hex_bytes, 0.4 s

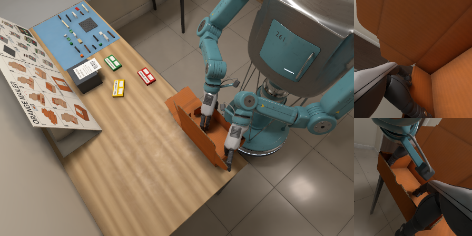R 99 872 431, 14 99 -4, -47 3 -88, 96, tips 15 -9 124, 21 101 125, 8 105 125. L 163 846 252, 8 92 -39, 44 32 84, 72, tips 17 13 122, 21 -40 67, 4 -106 125. Base. Camera 892, -5 89 45, 100 6 0

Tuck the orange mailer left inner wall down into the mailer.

8647A85E58008008000007FB7FF80580181E7ED7D78068088317CD6F58ADA9682F3F98008008008037EE7C0800800800800800800
